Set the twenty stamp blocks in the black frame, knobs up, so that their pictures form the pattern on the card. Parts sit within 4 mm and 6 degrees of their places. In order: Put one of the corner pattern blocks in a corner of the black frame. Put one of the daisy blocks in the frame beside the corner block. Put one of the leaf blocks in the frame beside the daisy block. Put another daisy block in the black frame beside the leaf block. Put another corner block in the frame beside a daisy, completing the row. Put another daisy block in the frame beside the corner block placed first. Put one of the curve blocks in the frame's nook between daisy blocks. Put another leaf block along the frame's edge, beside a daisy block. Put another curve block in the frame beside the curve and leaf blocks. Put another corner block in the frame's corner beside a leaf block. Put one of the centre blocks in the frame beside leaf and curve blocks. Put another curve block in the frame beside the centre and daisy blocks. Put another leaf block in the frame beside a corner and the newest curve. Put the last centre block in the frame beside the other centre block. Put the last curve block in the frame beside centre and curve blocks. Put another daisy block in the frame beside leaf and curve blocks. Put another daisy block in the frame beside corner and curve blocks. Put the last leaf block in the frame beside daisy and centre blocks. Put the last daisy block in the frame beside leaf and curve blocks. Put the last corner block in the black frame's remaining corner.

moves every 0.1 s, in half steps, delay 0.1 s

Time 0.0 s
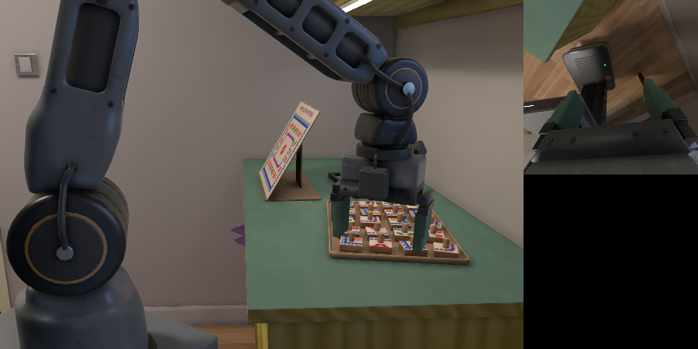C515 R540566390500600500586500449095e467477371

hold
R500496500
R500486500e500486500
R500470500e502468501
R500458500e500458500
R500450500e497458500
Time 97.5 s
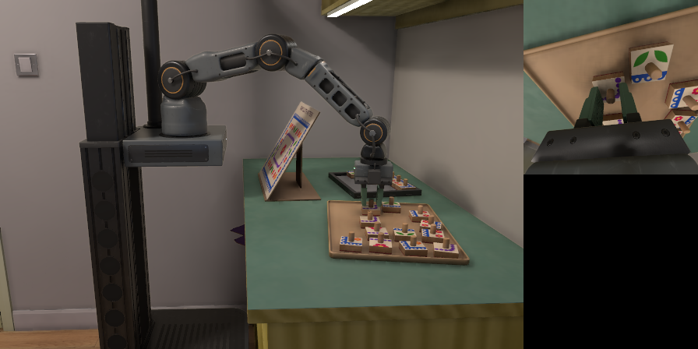C515 R573603541500600500599500484028e510503568

hold
hold
R500500500500500500472
hold
hold
hold
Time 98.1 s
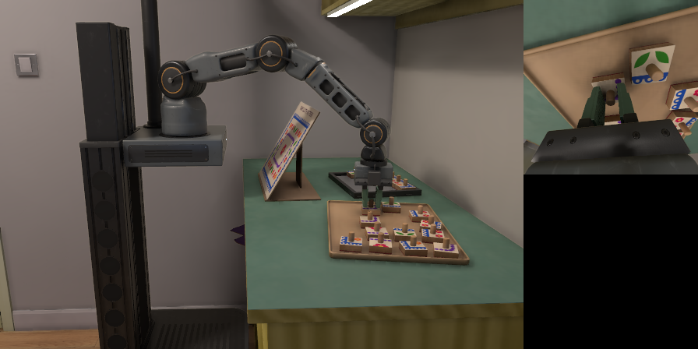C515 R573604541500600500599500484019e511503568

hold
hold
R500498500
R500488500
R500476500500502500500
R498462501500510500500
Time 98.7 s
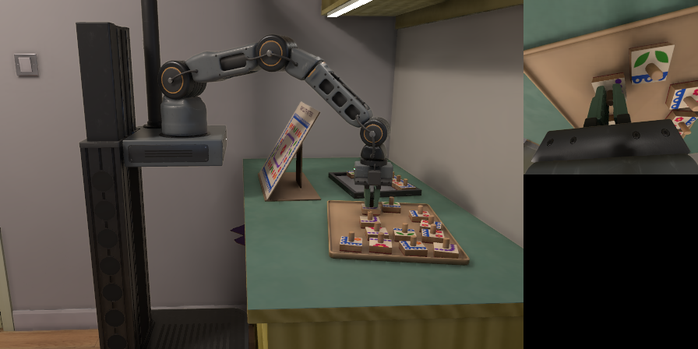C515 R573603541500600500599500484011e510503568

R499452503500522500500
R501448515500536500500
R504452530500544500500
R506470549500552500500
R507486559500558500500
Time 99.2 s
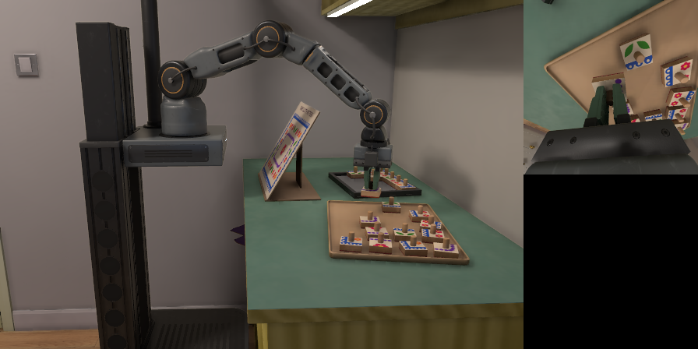C515 R574591545500600500592500460011e508493571

R509496564500560500500
R508500567500562500500
R508500567500562500500
R507500565502562499500
R507500565502562499500
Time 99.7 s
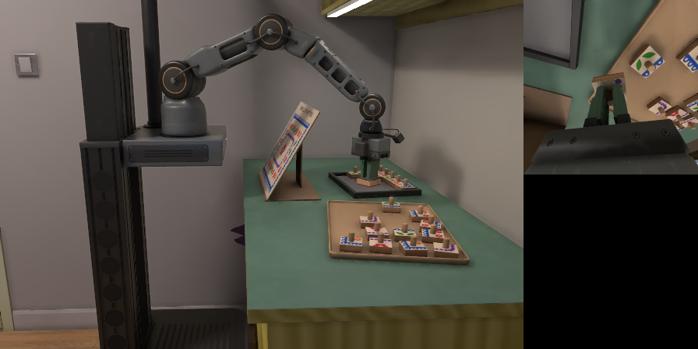C515 R576589562500600499556499417011e509489580

R507500565500560500500
R507500565500560500500
R508500567500562500500
R509498564502560499500
R509500564502562499500
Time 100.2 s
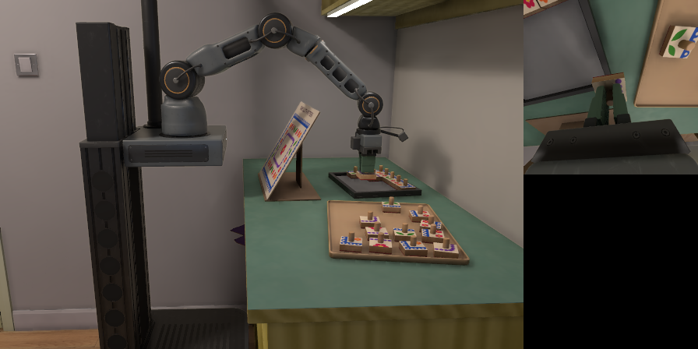C515 R578589580500600499501499400011e511488589

R507500565500562500500
R507500565500560500500
R508500567500562500500
R507500565502562499500
R507500565502562499500
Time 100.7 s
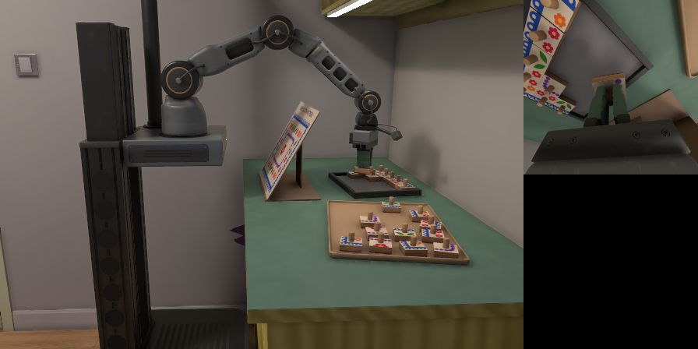C515 R580589598500600499446499416011e512489599

R507500565500560500500
R507500565500560500500
R507502565502560499500
R505506558502552499500
R505508547500542500500
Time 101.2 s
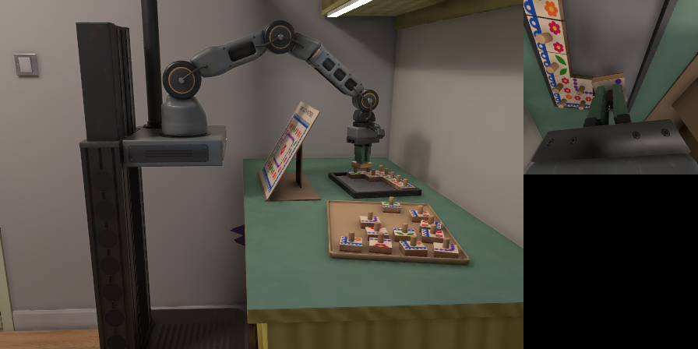C515 R582589616500600500409500460011e512492608

R505510534500532500500
R503512520500520500500
R501508510502510499500
R501506502
hold
